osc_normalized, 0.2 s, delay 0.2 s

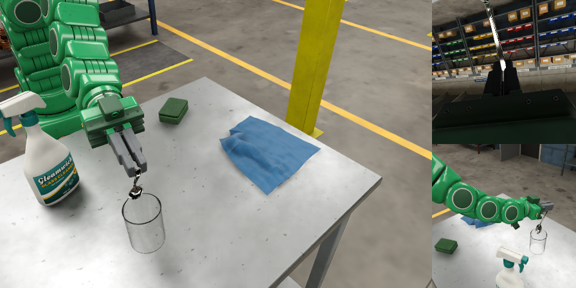R 753 49 245, 96 -1 -27, 1 100 0, 9. Camera 1151 -48 618, -65 40 -64, 53 85 1

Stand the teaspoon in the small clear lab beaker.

[0.000, -0.001, -0.176, 0.000, 0.000, 0.000, 0.99]
